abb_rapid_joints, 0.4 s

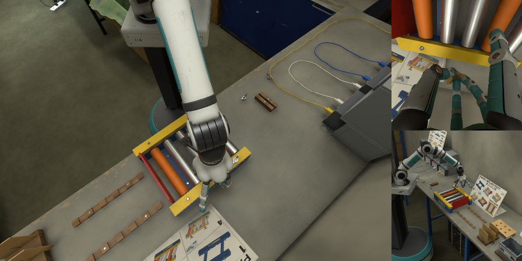R joints -24 43 89 2 37 -67, 646 267 155, 17 9 -98, 0 100 10, 12, tips 0 -14 146, 94 -30 144, 8 11 147, -9 12 147, -91 -30 145. Torso joints 744. Camera 759 256 721, -43 -10 -90, -9 99 -7
MoveAbsJ [-24.0,42.5,89.5,1.9,36.9,-66.9], vmax, fine, tool0;
g_MoveTo 12.5;
Set_thumb [0.0,-13.9,145.6];
Set_index [93.7,-30.2,143.7];
Set_middle [8.4,11.2,146.7];
Set_ring [-9.0,11.8,146.7];
Set_little [-91.4,-30.0,144.6];
Set_torso [744.0];

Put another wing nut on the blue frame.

MoveAbsJ [-15.8,50.7,74.9,2.5,50.4,-75.5], vmax, fine, tool0;
g_MoveTo 0.0;
Set_thumb [0.0,-4.6,140.2];
Set_index [93.6,-30.3,143.7];
Set_middle [1.9,3.0,140.7];
Set_ring [-2.0,4.8,140.7];
Set_little [-91.0,-29.9,144.7];
